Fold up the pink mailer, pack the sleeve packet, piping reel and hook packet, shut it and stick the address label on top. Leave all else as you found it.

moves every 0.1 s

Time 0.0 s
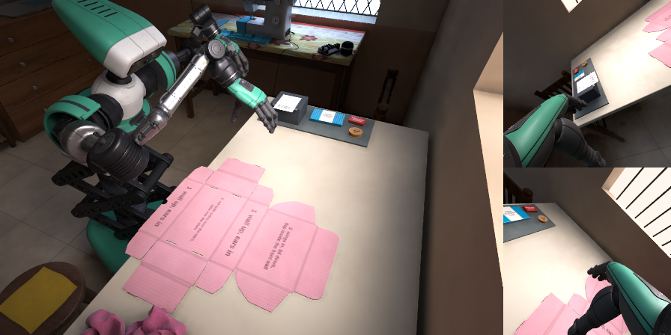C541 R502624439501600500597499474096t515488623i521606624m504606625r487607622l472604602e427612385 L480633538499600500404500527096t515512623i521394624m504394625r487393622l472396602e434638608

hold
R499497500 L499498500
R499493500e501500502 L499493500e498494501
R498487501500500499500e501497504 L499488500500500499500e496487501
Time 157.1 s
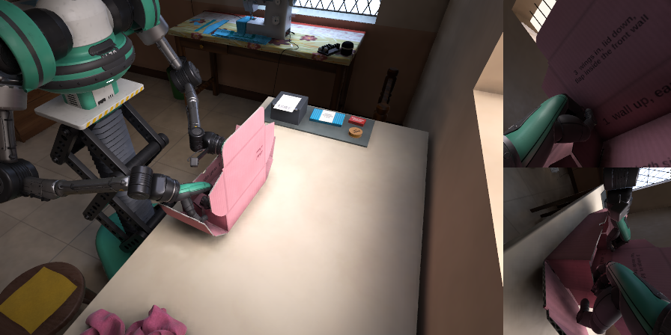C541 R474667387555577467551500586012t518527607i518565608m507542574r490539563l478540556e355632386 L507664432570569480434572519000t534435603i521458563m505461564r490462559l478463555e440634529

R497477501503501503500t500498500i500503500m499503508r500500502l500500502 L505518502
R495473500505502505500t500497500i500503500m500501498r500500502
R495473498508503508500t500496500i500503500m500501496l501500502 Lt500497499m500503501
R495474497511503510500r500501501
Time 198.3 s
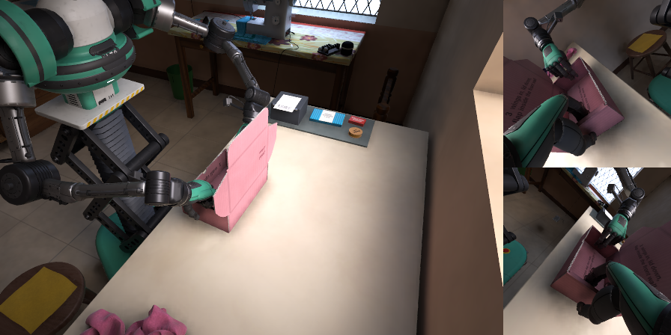C541 R466666391511599501551493586026t515526625i524567626m506567625r490540566l478540560e372629382 L492667439505599491546506589016t516470624i522440624m505439623r491457553l478459552e473599538

Lt499505500i501494501m501494502r499503512l501502506
Lt500502501i501497501r499502515
Lr499501515l500500503
Li500499500m500499500r500499514l500500502
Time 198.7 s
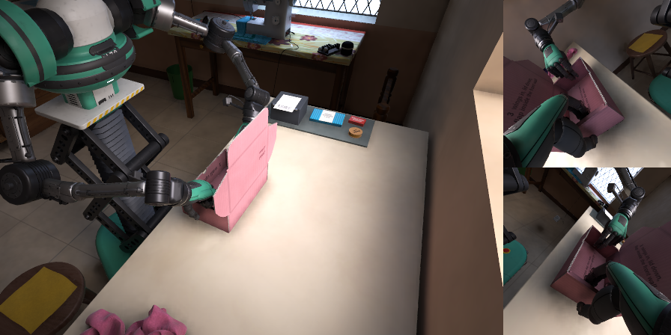C541 R466666391511599501551493586026t515526625i524567626m506567625r490540566l478540560e372629382 L492667440505599490546506589026t515474624i523433625m506434625r490460559l478461557e473599538

Lr500499513
Lr500498513l501500501
Lr499498513l501500501
Lr499498514
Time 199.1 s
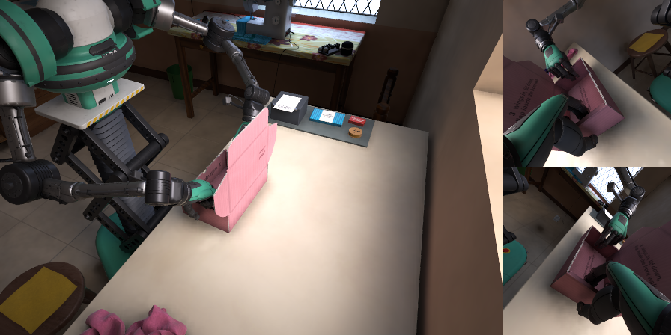C541 R466666391510599501551493586026t515526625i524567626m506567625r490540565l478540560e372629382 L492666440505599490546507589026t515474625i523433625m506433625r490461562l478461559e473599539

Lr499497514
Lr500496514
hold
Lr500495514
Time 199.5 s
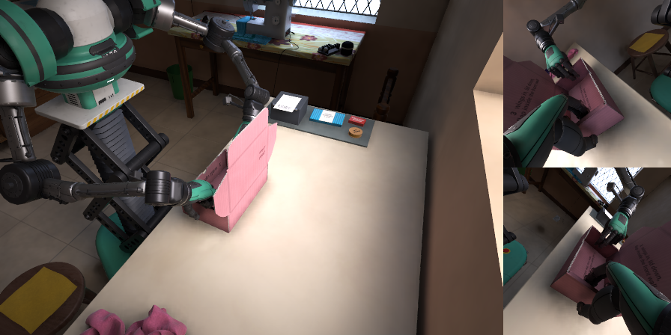C541 R466666391510599501551493586026t515526625i524567626m506567625r490540565l478540560e372629382 L492666440505599489545507589026t515474625i523433625m506433625r491461564l479461559e473599539

Rr499500506 Lr499495514
R499511499t500498500i500502500m500502500 L501515499t500501499i500498500m500498500r499495514
R499504500 L500507498
R500493500t500495500i500505500m500505500 L500496498t500505500i500495501m500495501r499495513
R500481500t500495500i500505500m500505500 L499485498i500496500
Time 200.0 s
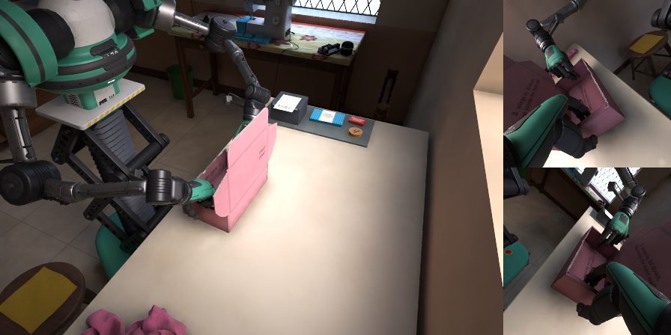C541 R466664391508600502551494586031t515524625i524570626m506570626r490539570l478540560e372629381 L492665440504600491546506589030t515476624i523430625m506430625r490458573l479461559e474598539

R498473498502503500500r500501500 L500477501501498503500t500506500i500494500m500494500r499496507
R494473496505508498500t500494500i500505500m500505500r500501497e491501501 L500472506497494503500t500506500i500494500m500495500r500502497
R490477495507512497500t500496500r500501496 L500474511494490504500t500504500i500496500r500503491
R490480493509514497500t500493500i500507500m500507500r501500498 L501477514492487505500t500506500i500494500m500494500
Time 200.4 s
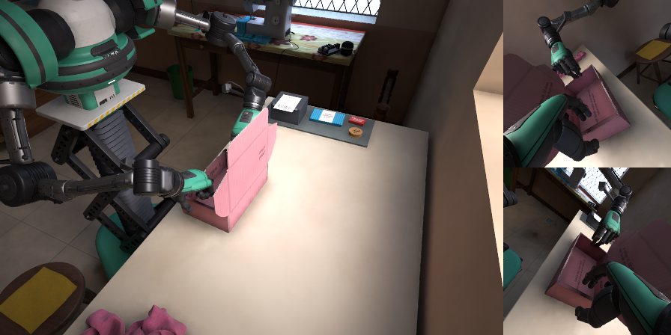C541 R464653389511599507560488579044t515517625i524576626m506576626r489541568l478539560e369629381 L492654442500599488538511592044t515483624i523424625m506424626r490458574l479461559e473594545

R490481491509514496500t500497500i500503500m500503500r501500498 L502479514491485506500t500504500i500496500m500496500r500501495
R490482491509514496500t500493500i500507500m500507500 L501481514491485506500t500507500i500493500m500493500r500500497
R492486493507511497500 L501485511493489505500
R496494497 L500493506r500500498
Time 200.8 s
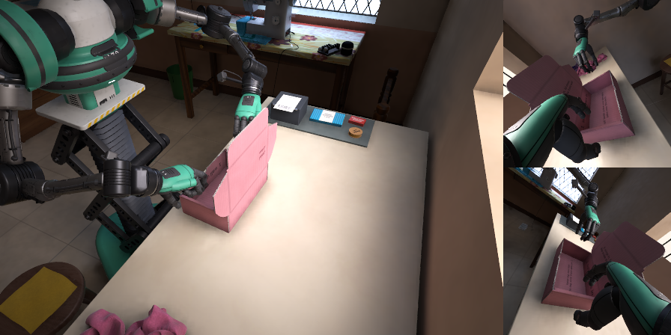C541 R460645386519597517573475564058t515511625i524583626m506583626r490541567l478540560e360631383 L493646447496597475517525595058t515489624i523416625m506417626r490458568l479461559e468592557

R499499499501501500500 L500499501499499501500
R501501500 Lr500501499
Lr500501499
hold
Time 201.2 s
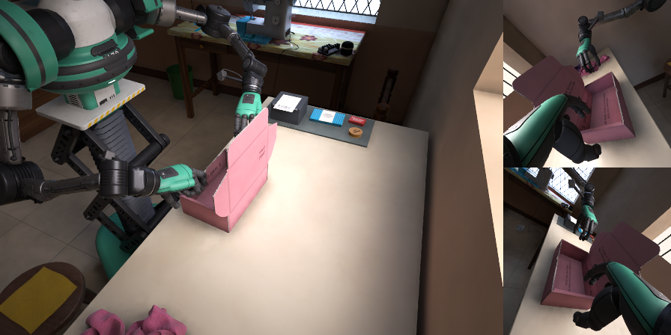C541 R460645386519597517573474563060t515509625i524584626m506585626r490541567l478540560e360631383 L493645447495597474516526595060t515491624i523416625m506416626r490459567l479461559e468592558

R499500501 Lr500501499
R498499501 L498500502
R499499501
R499500501
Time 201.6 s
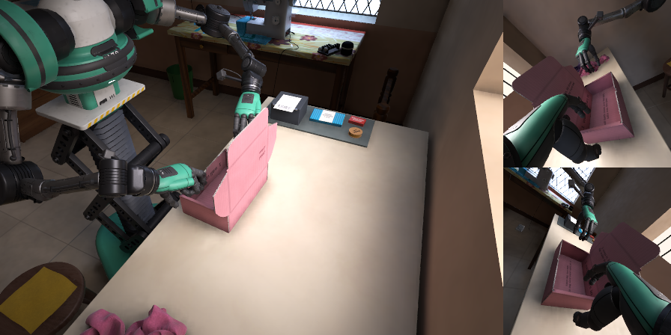C541 R460645387519597517573474563060t515509625i524584626m506585626r490541567l478540560e360631383 L492645448495597474516526595060t515491624i523416625m506416626r490460567l479461559e468592558

hold
hold
hold
hold
L499500500e495511500
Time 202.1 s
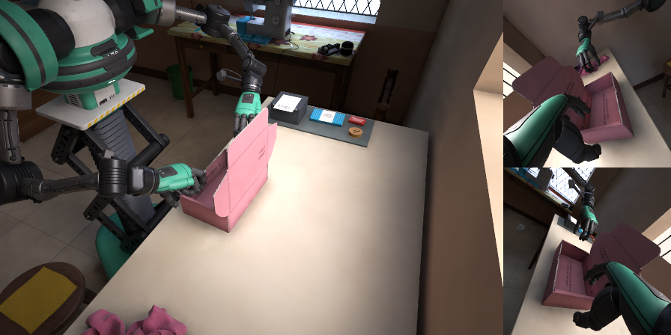C541 R460645387519597517573474563060t515509625i524584626m506585626r490541567l478540560e360631383 L493645448496597474516526595060t515491624i523416625m506416626r490460566l479461559e468592558

Le491521499
Le489525497
Le488526496
Le487527494
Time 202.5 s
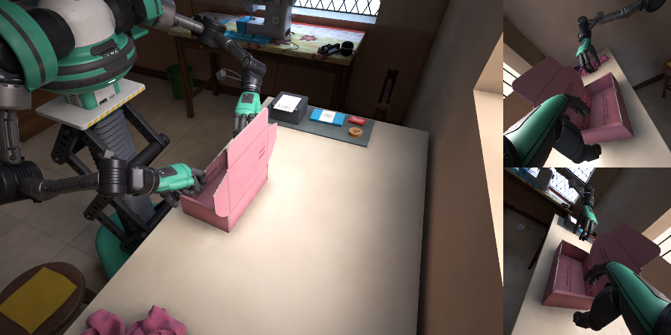C541 R460645387519597517573474563060t515509625i524584626m506585626r490541567l478540560e359631383 L492645448495596474516526595060t515491624i523416625m506416626r490460566l479461559e463602557

Le486528492
Le485529489
Le484529486
Le483529483
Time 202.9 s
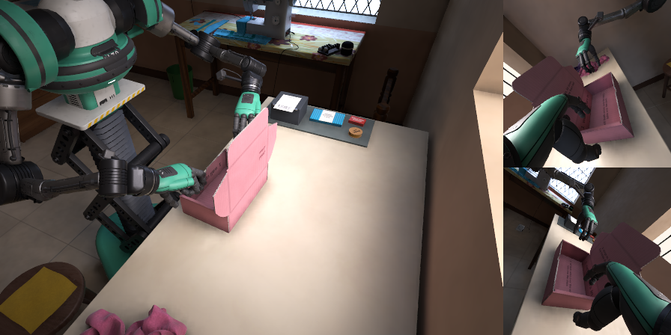C541 R460645387519597517573474563060t515509625i524584626m506585626r490541567l478540560e360631383 L492645448495596474516526595060t515491624i523416625m506416626r490460566l479461559e457614553

L499501499e481528480
L499501499e480528477
R500500500 Le483523477
L500500500501500500500
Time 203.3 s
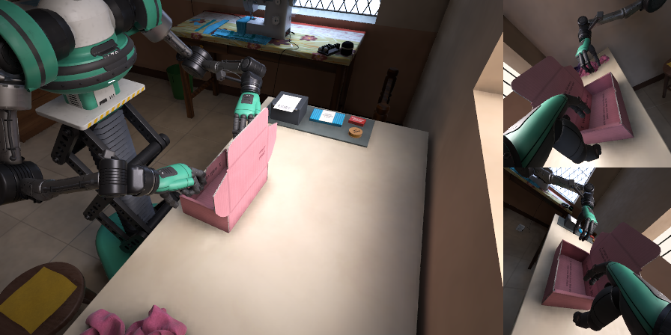C541 R460645387519597517573474563060t515509625i524584626m506585626r490541567l478540560e360631383 L492646448495596474516527595060t515491624i523416625m506416626r490460566l479461559e449626544

hold
hold
hold
B500503496
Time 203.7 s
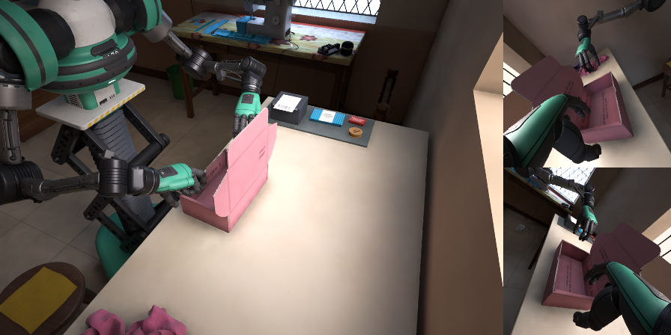C541 R460645387519597517573474563060t515509625i524584626m506585626r490541567l478540560e360631383 L493645448495597475516526595060t515491624i523416625m506416626r490460566l479461559e449626543

B498513483
L500500501 B497526465
B496536451
B496542444
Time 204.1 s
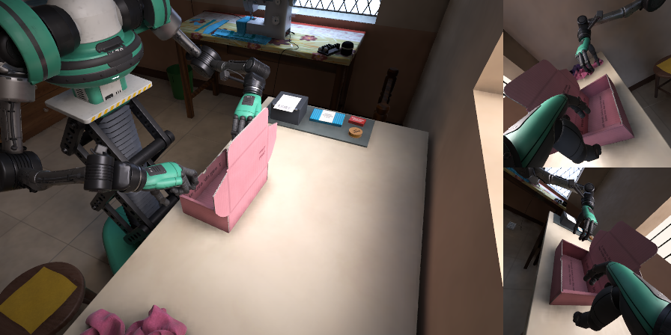C541 R453645389521597515580474555060t515509625i524584626m506585626r490541567l478540560e354631395 L492645446493597475527526593060t515491624i523416625m506416626r490460566l479461559e458626546

B495542444
B496537450
B497526463
B499513481
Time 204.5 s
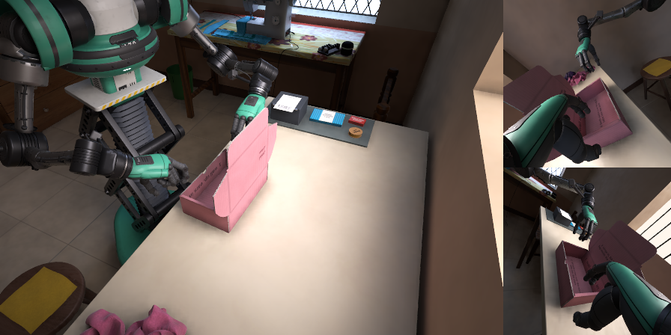C541 R446645395522597512586475544060t515509625i524584626m506585626r490541567l478540560e348631414 L493646446489596476538526588060t515491624i523416625m506416626r490460566l479461559e472626549

B498507490
B495512483
B491523467
B488533454
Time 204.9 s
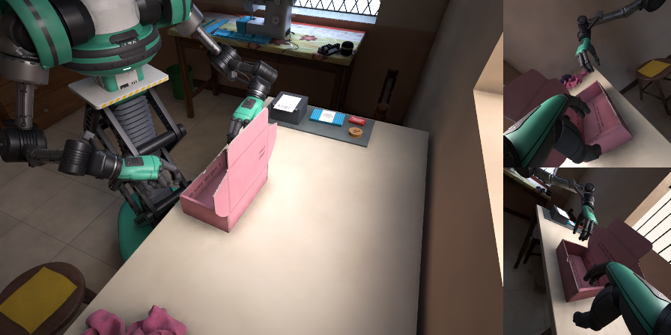C541 R440646396524597511589474537060t515509625i524584626m506585626r490541567l478540560e345631422 L490646444488597478545525586060t515491624i523416625m506416626r490460566l479461559e477626549

B486539448
B486539447
B488534453
B491525464
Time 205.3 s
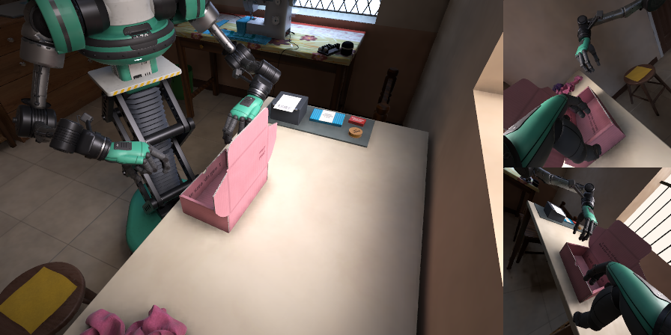C541 R431645407525597507594475524060t515509625i524584626m506585626r490541567l478540560e340631446 L488645447485597479557526578060t515491624i523416625m506416626r490460566l479461559e490626551

B495514480
B497506490
B494509486
B488518471
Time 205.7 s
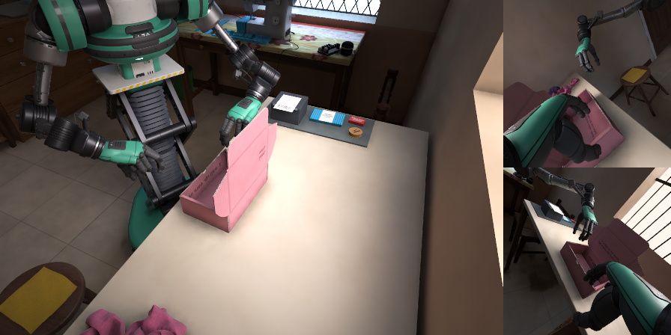C541 R427646408525597506595474519060t515509625i524584626m506585626r490541567l478540560e339631454 L485646446484597481561525575060t515491624i523416625m506416626r490460566l479461559e494626552

B482528457
B478533449
B477535447
B479532452
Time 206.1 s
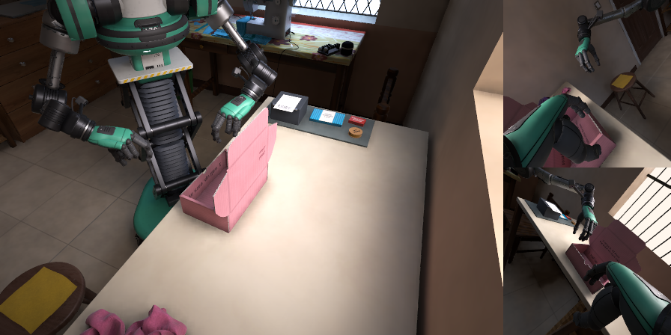C541 R416644423526597502597474505060t515509625i524584626m506585626r490541567l478540560e335631478 L479645451481597482571526565060t515491624i523416625m506416626r490460566l479461559e502626553

B484525461
B490515475
hold
hold
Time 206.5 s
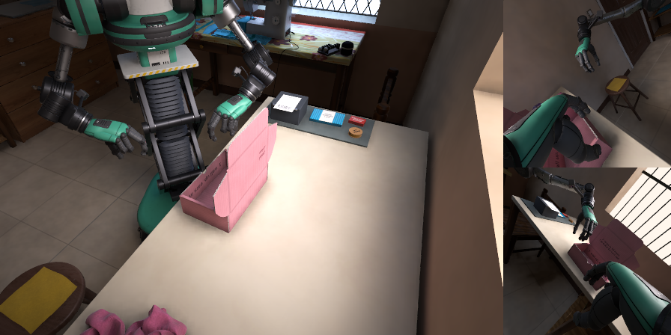C541 R412645428526597500597474499060t515509625i524584626m506585626r490541567l478540560e335631492 L477645453480597484575526561060t515491624i523416625m506416626r490460566l479461559e507626553

hold
hold
hold
L518497514501497499500t500501500m500499500
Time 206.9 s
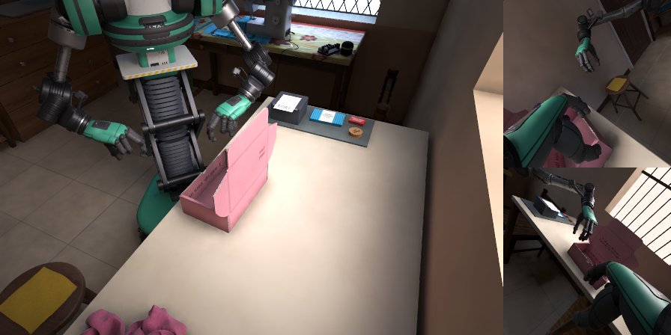C541 R412645428526597500597474499060t515509625i524584626m506585626r490541567l478540560e335631491 L477645452480597484575526561060t515491624i523415625m506416626r490460566l479461559e507626553

L535494525502495499500t500507500i500494500m500493500
L542493529503494498500t500512500i500488500m500488500
L542493529503494498500t500516500i500484500m500484500
L542494529503494498500t500515499i500486499m500485500
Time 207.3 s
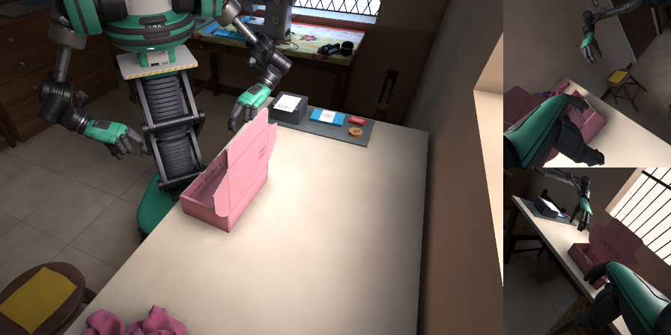C541 R412645428526597500597474499060t515509625i524584626m506585626r490541567l478540560e335631491 L496643465484598486569521569090t515506625i524400626m506401626r490460566l479461559e513622564

L542494529503494498500
L542493529503494498500i500496499
L542493528503494498500
L542495528503494498500
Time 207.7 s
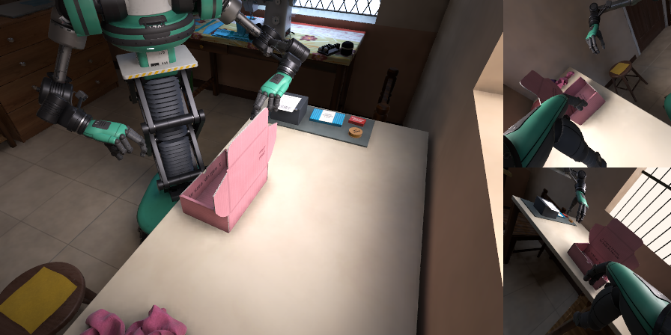C541 R412645428526597500597474499060t515509625i524584626m506585626r490541567l478540560e335631491 L514640477488599488563517576096t515512623i524394624m506394626r490460566l479461559e517616576

L542497529503494498500
L542500529503494498500e501492518
L542502529503494498500
L542505528503494498500
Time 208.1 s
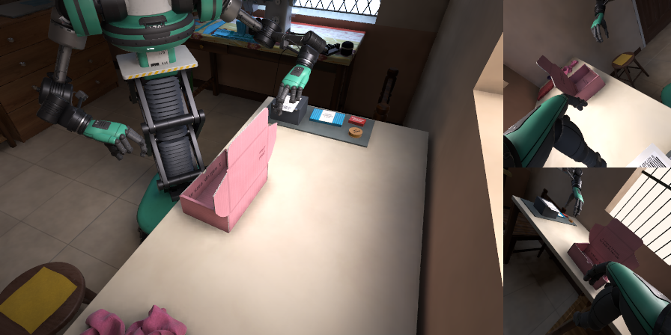C541 R412645428526597500597474499060t515509625i524584626m506585626r490541567l478540560e335631491 L533640489492599491556513582096t515512623i524394624m506394626r490460566l479461559e518612584

L542508528503493498500
L541511528504493498500
L541512528504494498500
L541511528503494498500
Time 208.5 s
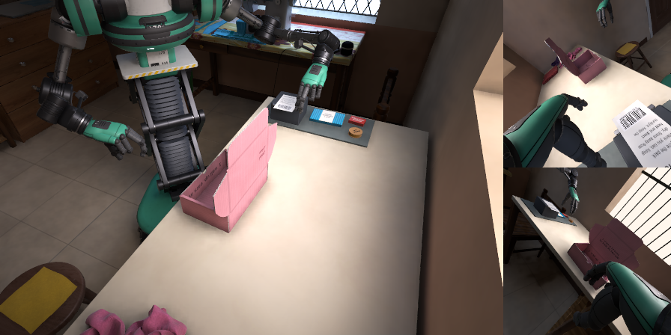C541 R412645428526597500597474499060t515509625i524584626m506585626r490541567l478540560e335631491 L551645501495600494548508587096t515512623i524394624m506394626r490460566l479461559e519610588

L541511528503494498500
L541512528503494497500
L541512528503494497500
L541511528503494497500
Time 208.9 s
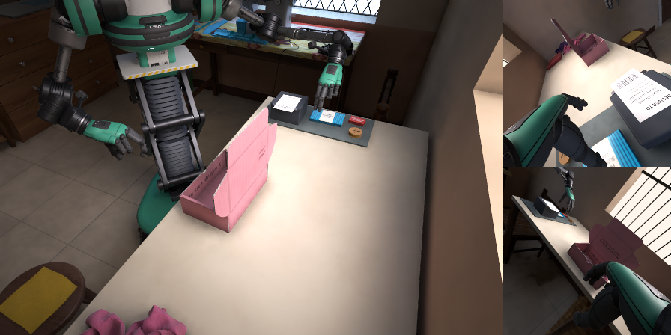C541 R412645428526597500597474499060t515509625i524584626m506585626r490541567l478540560e335631491 L569650513498600498540503592096t515512623i524394624m506394626r490460566l479461559e520607588

L538510526503494498500
L524506516
hold
L500500500
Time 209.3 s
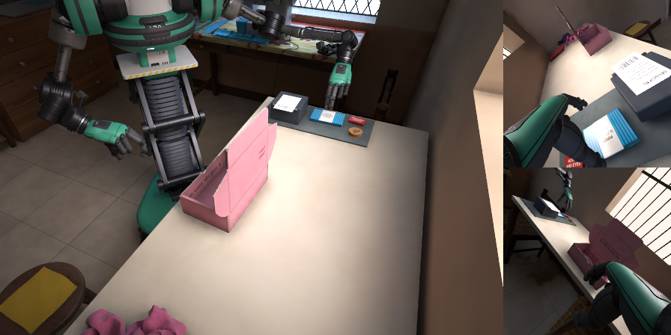C541 R412645428526597500597474499060t515509625i524584626m506585626r490541567l478540560e335631491 L578653518499600500536501593096t515512623i524394624m506394626r490460566l479461559e522605587

hold
hold
hold
L500500499
hold
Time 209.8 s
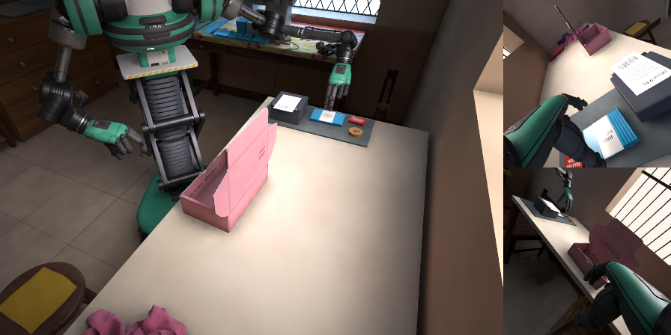C541 R412645428526597500597474499060t515509625i524584626m506585626r490541567l478540560e335631491 L578653518500600500536500593096t515512623i524394624m506394626r490460566l479461559e522605587

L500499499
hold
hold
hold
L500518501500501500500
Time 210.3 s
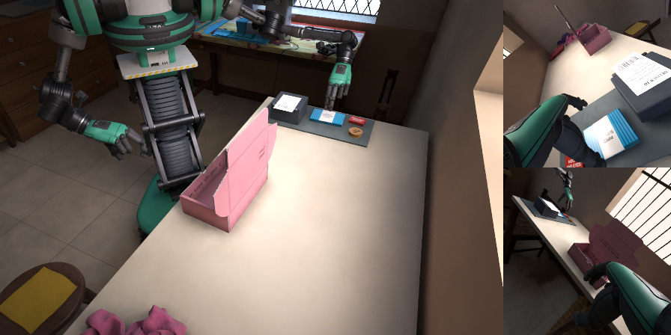C541 R412645428526597500597474499060t515509625i524584626m506585626r490541567l478540560e335631491 L578653518500600500537500593096t515512623i524394624m506394626r490460566l479461559e522605586

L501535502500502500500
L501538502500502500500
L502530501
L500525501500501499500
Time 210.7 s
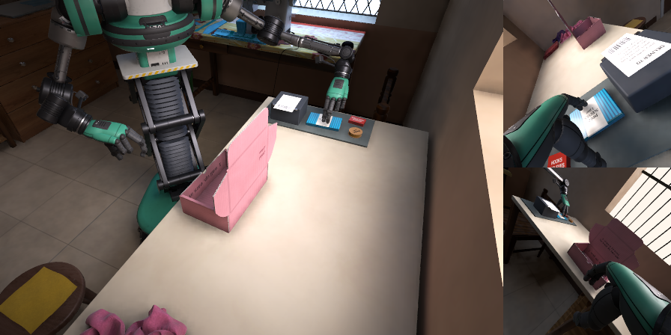C541 R412645428526597500597474499060t515509625i524584626m506585626r490541567l478540560e335631491 L578668519499600500539501592096t515512623i524394624m506394625r490460566l479461559e521609582

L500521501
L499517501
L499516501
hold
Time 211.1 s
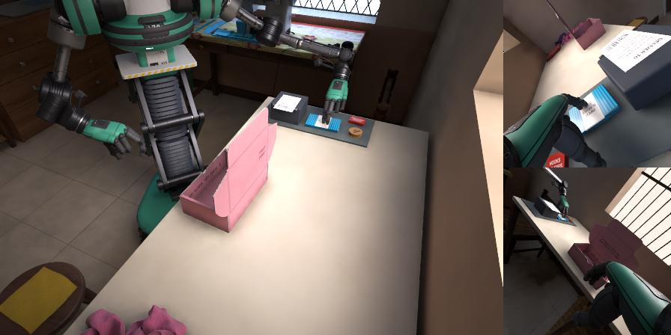C541 R411645428526597500597474499060t515509625i524584626m506585626r490541567l478540560e335631491 L579669518500600495539505592096t515512623i524394624m507393624r490460566l479461559e521610581

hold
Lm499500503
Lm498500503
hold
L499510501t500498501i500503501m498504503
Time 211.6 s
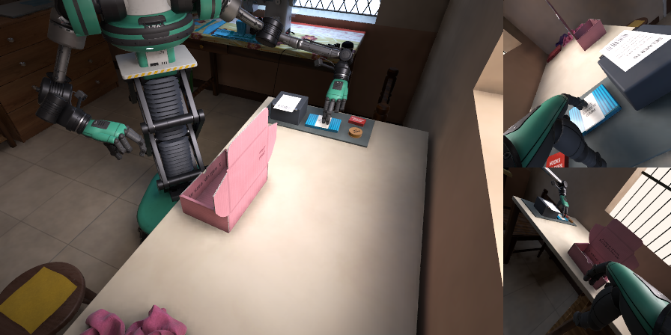C541 R411645428526597500597474499060t515509625i524584626m506585626r490541567l478540560e335631491 L579669518500600494539505592096t515512623i524394624m507394624r490460566l479461559e521610581

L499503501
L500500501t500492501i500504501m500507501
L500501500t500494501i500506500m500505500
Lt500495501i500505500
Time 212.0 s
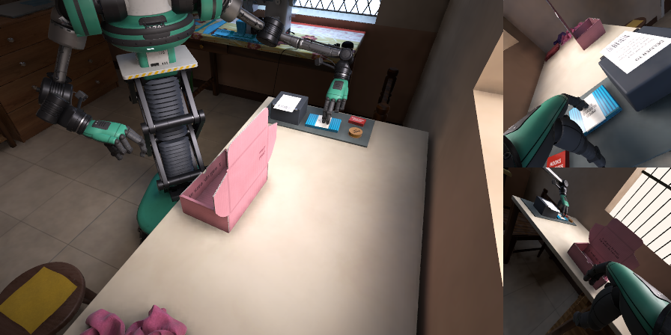C541 R412645428526597500597474499060t515509625i524584626m506585626r490541567l478540560e335631491 L578669518500600497539503592093t515506624i523400626m506396625r490460566l479461559e521610582

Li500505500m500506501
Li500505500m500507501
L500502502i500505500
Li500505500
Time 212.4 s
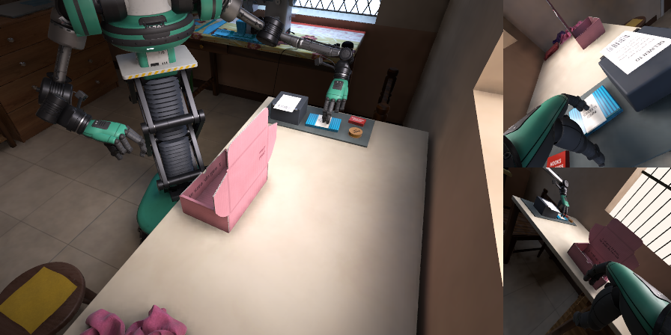C541 R412645428526597500597474499060t515509625i524584626m506585626r490541567l478540560e335631491 L578668518500600498539502592087t515504625i523406625m506398625r490460566l479461559e521609582

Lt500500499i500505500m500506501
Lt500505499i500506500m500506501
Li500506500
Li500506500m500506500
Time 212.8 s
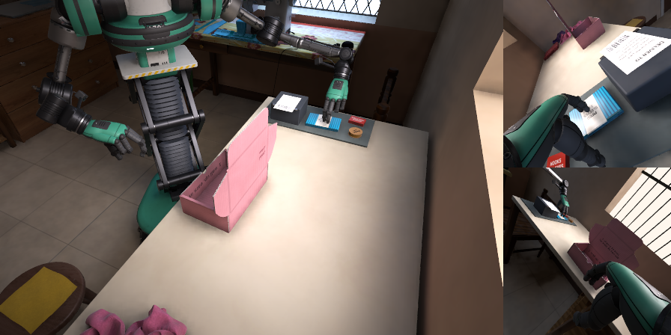C541 R412645428526597500597474499060t515509625i524584626m506585626r490541567l478540560e335631491 L578668518500600498539501592087t515507624i523411625m506400625r490460566l479461559e521609582

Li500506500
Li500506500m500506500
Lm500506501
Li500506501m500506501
